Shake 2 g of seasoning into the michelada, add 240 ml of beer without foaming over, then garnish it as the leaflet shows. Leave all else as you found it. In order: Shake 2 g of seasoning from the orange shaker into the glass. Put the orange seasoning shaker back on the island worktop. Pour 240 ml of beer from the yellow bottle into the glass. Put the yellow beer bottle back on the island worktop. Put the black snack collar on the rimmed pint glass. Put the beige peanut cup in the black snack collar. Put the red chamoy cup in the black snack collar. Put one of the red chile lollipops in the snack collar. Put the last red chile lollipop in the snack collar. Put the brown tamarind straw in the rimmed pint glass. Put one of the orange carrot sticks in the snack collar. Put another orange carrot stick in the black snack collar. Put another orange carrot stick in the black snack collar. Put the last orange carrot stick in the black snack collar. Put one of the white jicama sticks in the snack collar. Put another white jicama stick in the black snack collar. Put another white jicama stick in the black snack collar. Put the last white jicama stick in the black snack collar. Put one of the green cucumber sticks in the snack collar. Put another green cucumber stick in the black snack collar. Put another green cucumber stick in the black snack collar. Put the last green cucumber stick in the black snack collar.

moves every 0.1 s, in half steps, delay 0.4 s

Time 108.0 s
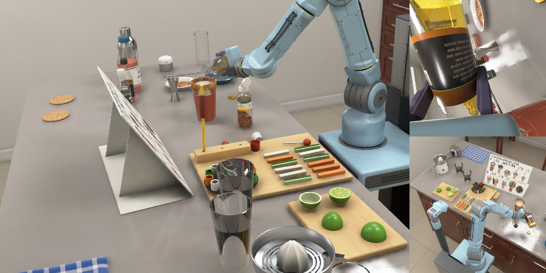C526 R506648688437534570522594474060e595573646

hold
hold
hold
hold
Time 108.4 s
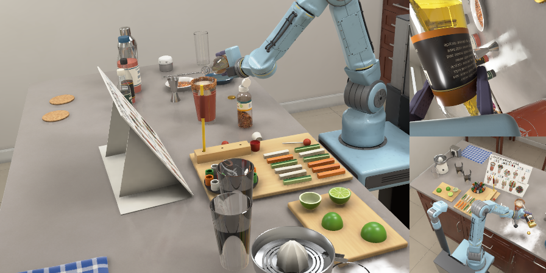C526 R506648688437534570522594474060e595573646

hold
hold
hold
hold
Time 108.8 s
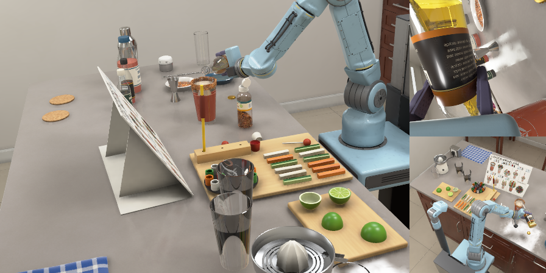C526 R506648688437534570522594474060e595573646

hold
hold
hold
hold
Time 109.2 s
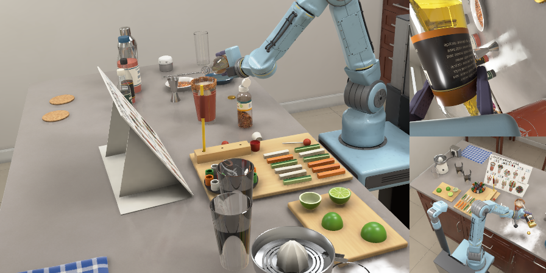C526 R506648688437534570522594474060e595573646

hold
hold
hold
hold
